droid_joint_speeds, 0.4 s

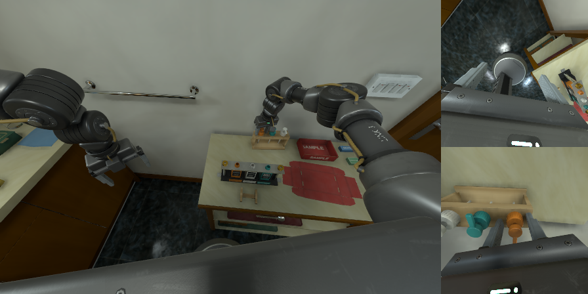R joints 84 24 -107 50 -65 5 112, 676 -317 936, 12 2 -99, -13 99 0, 48. L joints 117 39 -118 134 -68 8 -150, 401 261 1103, 0 0 -100, 47 -88 0, 110. Torso joints 853. Camera 125 -10 1542, 61 -8 -79, -13 -99 0

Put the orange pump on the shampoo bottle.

[0.00, 0.00, 0.00, 0.00, 0.00, 0.00, 0.00, 0.84, 0.00, 0.00, 0.00, 0.00, 0.00, 0.00, 0.00, 0.00, 0.000]
